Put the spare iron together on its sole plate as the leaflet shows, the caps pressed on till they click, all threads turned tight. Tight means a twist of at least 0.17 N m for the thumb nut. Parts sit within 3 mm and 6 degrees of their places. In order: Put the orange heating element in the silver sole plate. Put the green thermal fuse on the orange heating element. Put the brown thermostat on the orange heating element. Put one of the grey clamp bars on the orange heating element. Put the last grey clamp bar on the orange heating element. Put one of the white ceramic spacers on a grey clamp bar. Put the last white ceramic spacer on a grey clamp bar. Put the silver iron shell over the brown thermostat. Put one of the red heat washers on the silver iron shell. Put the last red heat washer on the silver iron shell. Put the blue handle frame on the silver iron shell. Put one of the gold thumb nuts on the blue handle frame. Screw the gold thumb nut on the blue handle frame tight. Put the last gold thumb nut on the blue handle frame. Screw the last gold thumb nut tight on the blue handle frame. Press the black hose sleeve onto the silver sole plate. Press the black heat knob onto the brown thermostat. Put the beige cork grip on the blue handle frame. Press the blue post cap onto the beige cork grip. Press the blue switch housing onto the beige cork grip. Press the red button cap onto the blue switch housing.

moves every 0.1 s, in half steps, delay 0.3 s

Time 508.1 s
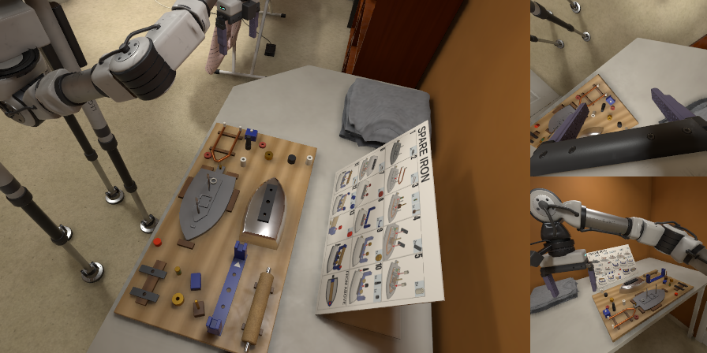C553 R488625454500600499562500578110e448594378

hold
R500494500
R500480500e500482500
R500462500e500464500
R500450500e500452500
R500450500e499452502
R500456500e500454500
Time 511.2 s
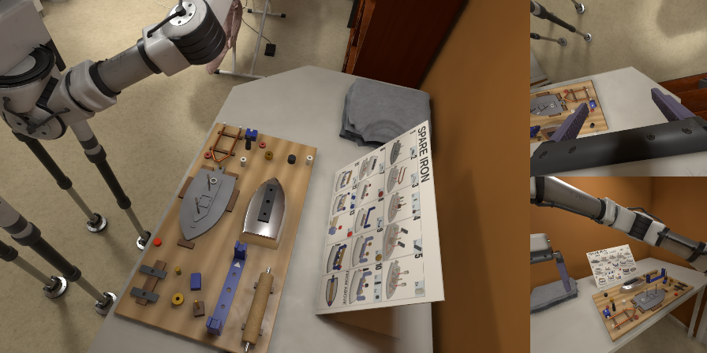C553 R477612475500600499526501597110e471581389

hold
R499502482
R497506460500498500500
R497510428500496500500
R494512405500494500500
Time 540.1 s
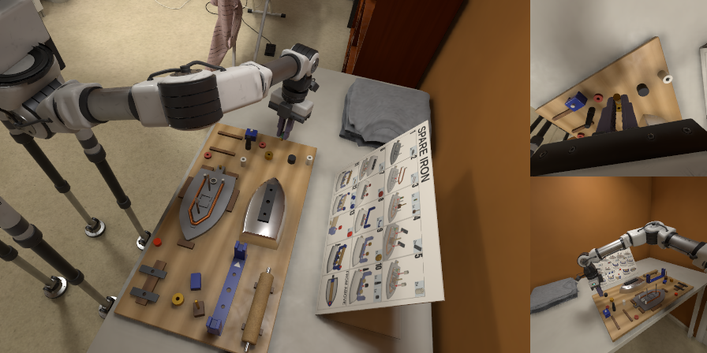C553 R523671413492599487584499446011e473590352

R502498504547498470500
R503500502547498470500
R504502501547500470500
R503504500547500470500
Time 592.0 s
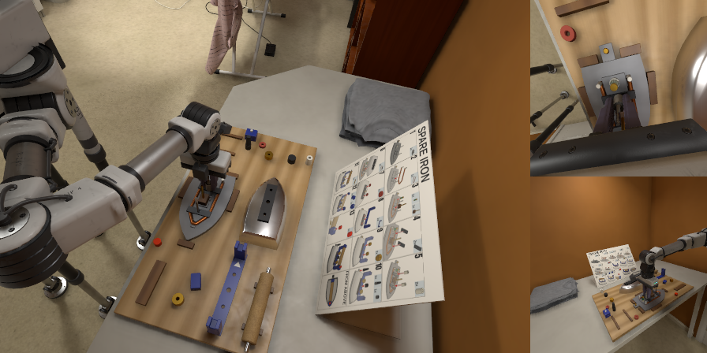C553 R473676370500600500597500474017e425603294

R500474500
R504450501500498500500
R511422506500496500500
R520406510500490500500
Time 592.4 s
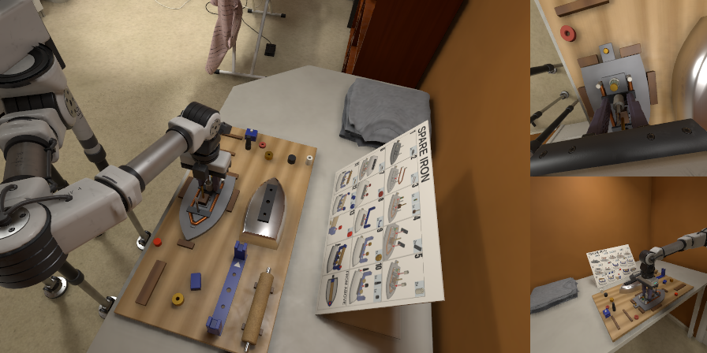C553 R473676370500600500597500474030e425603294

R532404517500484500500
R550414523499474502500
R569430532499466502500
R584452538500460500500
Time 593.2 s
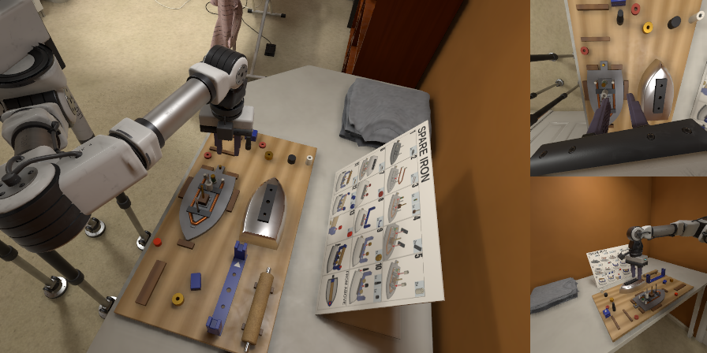C553 R488647377500600500600500499030e436592303

R594534541500454497500
R592540541500456497500
R590548540500456500500
R587554538500458500500
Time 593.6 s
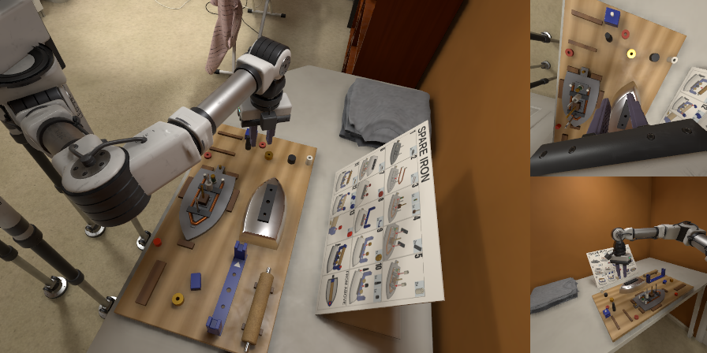C553 R508648385499600500595501531030e452596314

R585558536500460497500
R582562534500462497500
R574562531500464497500
R558558523500472497500
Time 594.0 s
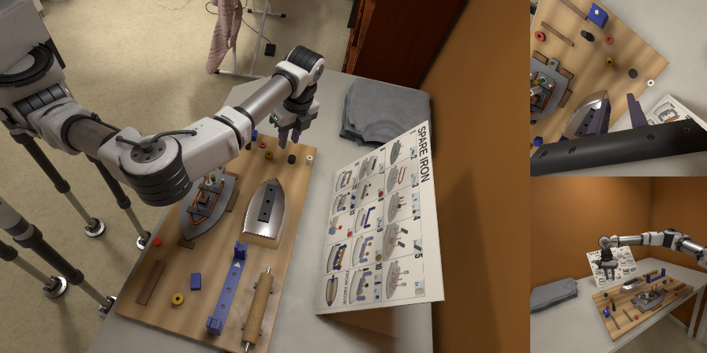C553 R526657393499600500581501559030e465603327

R536546515501482498500
R520530507501492498500
R509514502
hold
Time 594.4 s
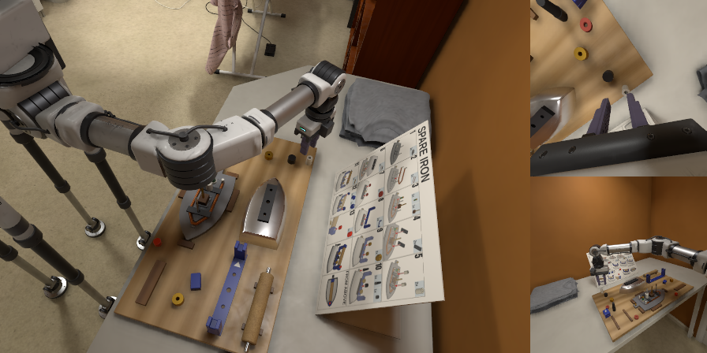C553 R540669399499600499564501577030e473610340

hold
hold
hold
R500510500
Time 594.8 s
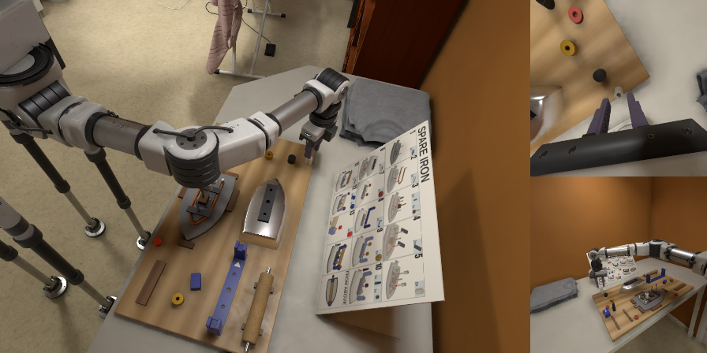C553 R543673400500600500561500579030e474613342

R500522500
R500536500500498500500
R500542500
R500538500
R500526500
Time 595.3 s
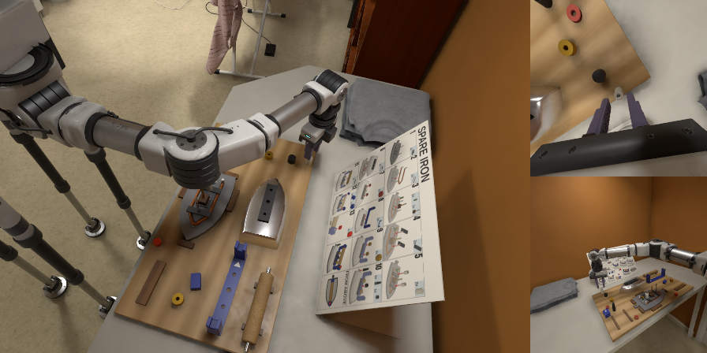C553 R543675400500600500562500579030e474614342

R500514500
hold
hold
hold
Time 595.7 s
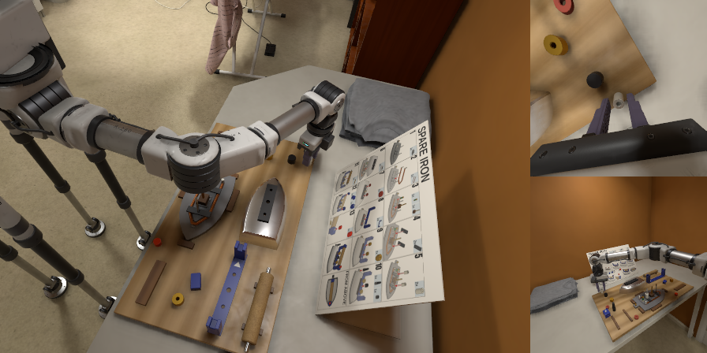C553 R543682400500600500561500579030e474617342

R500498500498500499479
hold
hold
hold
hold
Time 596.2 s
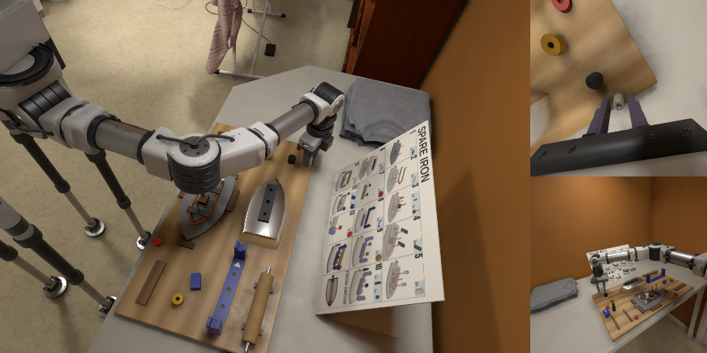C553 R543683400500600499561500579030e474617342

hold
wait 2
R496484499500502500500
R488468493500506500500
R465452476500516500500
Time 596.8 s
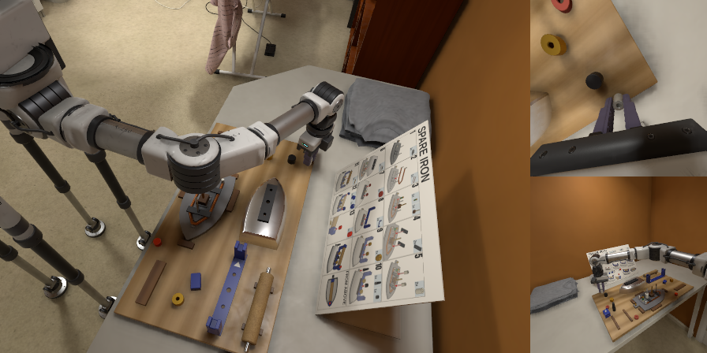C553 R543683400500600499561501579017e475617342

R440448460502528501500
R422450447502536501500
R415456444502538501500
R412462441500540503500
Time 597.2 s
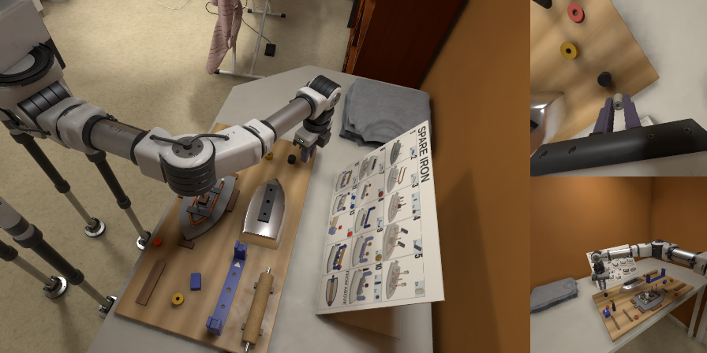C553 R538676397501600499567500574017e473614338

R410464440499540502500
R408468439499542502500
R407470440500542503500
R407472440502542501500e419486432
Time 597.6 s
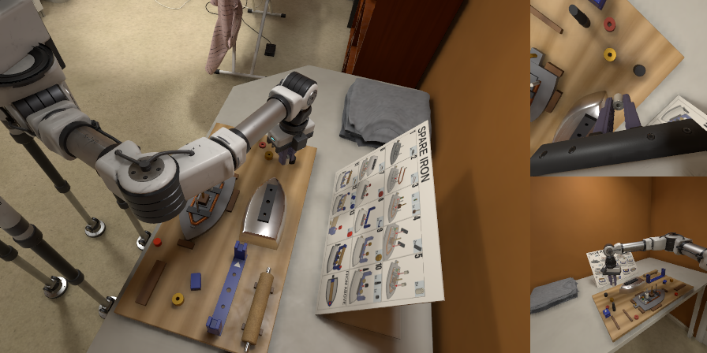C553 R521667386501600500584500554017e462608321

R408472439502542501500e414482438
R408476439499542502500e410480443
R408478439500542503500
R406480439502542501500
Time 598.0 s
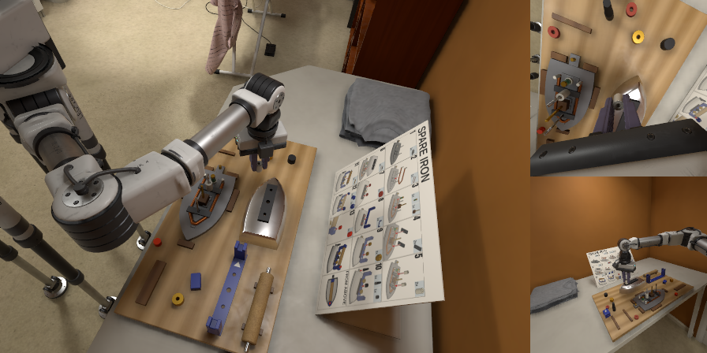C553 R503661374501600500596499527017e446603306

R407484438502542501500
R410490440499540502500
R420498447499536502500
R440508460499528502500
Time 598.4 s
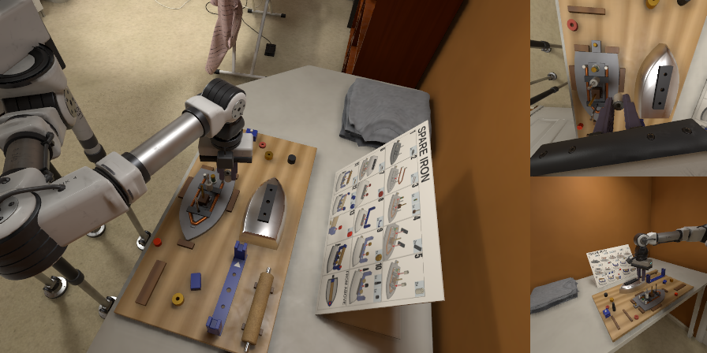C553 R484656362501600500600499498017e426599295

R464516475502518501500
R486514489
R495506496
hold
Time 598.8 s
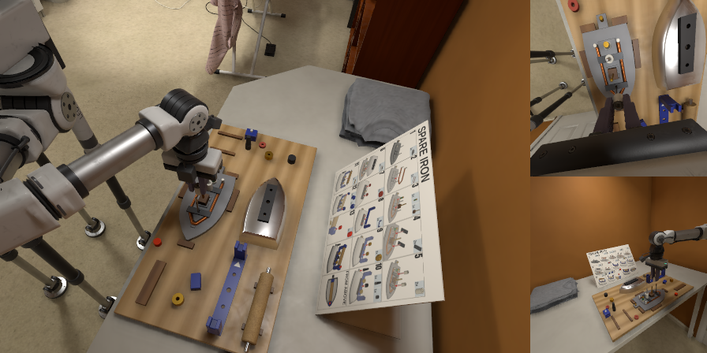C553 R469657352500600499597500476017e406598289

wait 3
R500502500
R499506502
R499508502499500502500
R499510502
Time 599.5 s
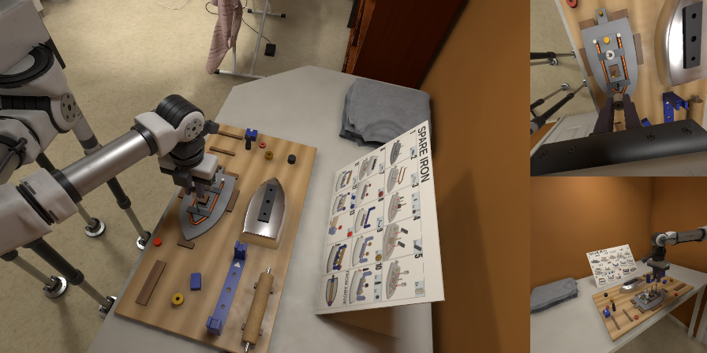C553 R468658352500600500597500474017e403599289

R500510500
R500510500
R500510500
R500508500
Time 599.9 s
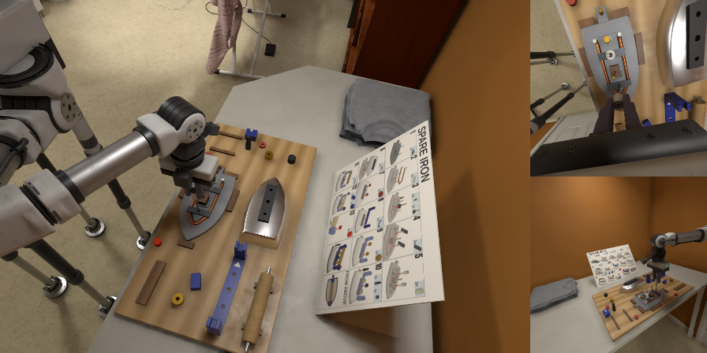C553 R468660352499600500597501474017e404599289

hold
hold
hold
R500508500
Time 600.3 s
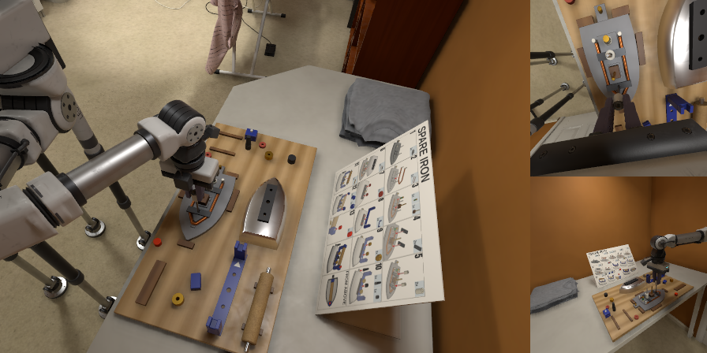C553 R468661352499600500597501474017e404600289

R500516500
R500528500
R500536500
R500542500
R500542500
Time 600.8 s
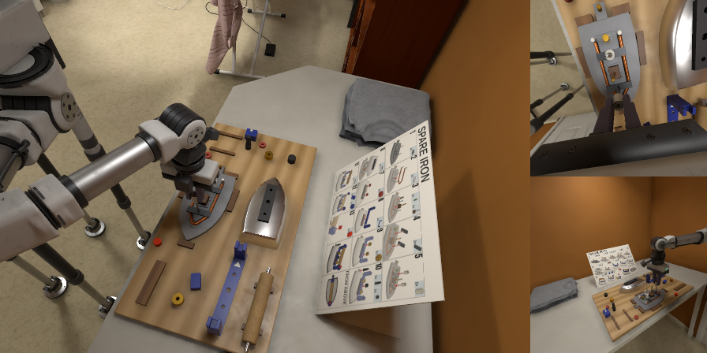C553 R468664352499600499597501474017e404601288

R500538500
R500532500
R500524500
R500514500
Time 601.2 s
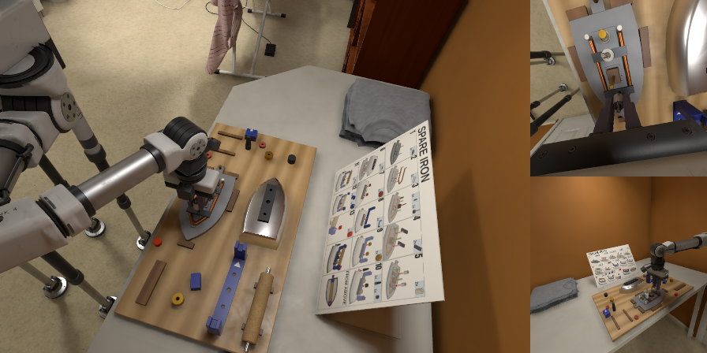C553 R468672352499600500597501474017e405605288

R500506500
hold
hold
R500502500500500500510
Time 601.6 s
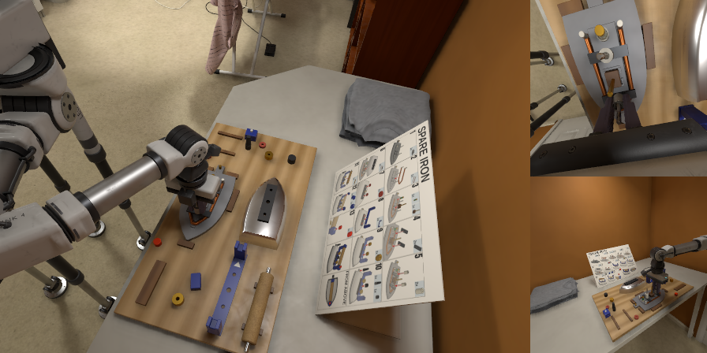C553 R468676352499600500597501474017e405607288

R500502500500500500509
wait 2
R500490500500500500513
R501474498
R506450499
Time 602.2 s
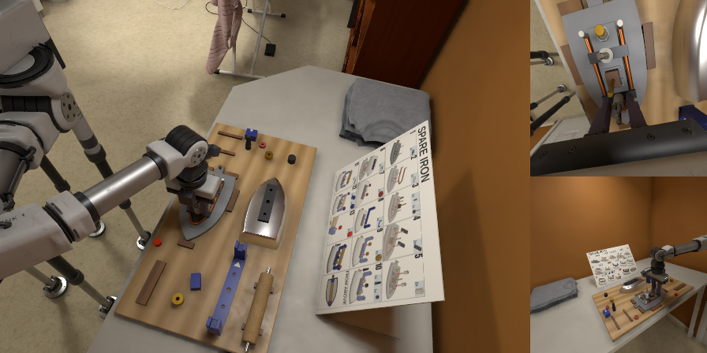C553 R468677352499600500597501474027e405607288

R509426502
R518410503
R532406504
R552420507500498500500
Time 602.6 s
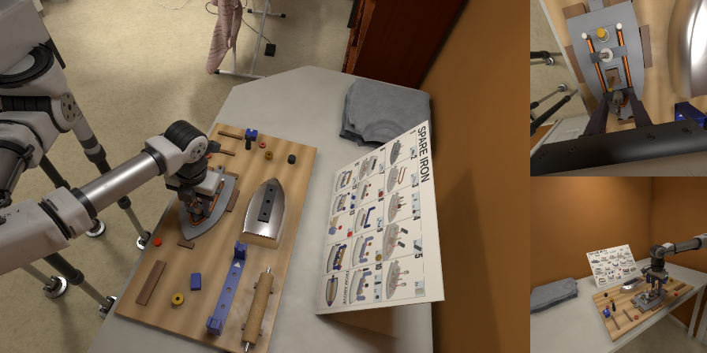C553 R468671352499600499597500474040e405605288

R574442508
R590474510500496500500
R597504510
R597530510500498500500
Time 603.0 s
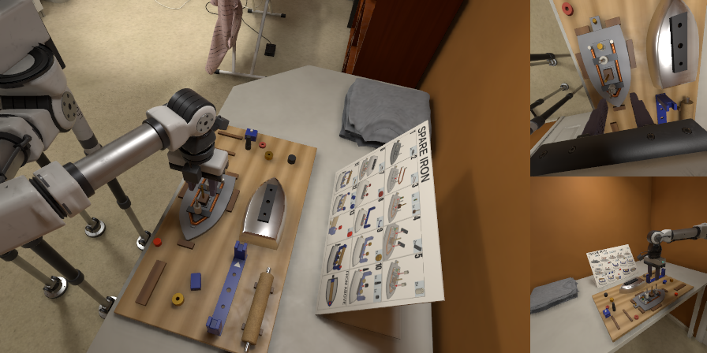C553 R475654352500600499597500474040e409596291

R593546510500498500500
R585558506
R575564506501498498500
R558558506
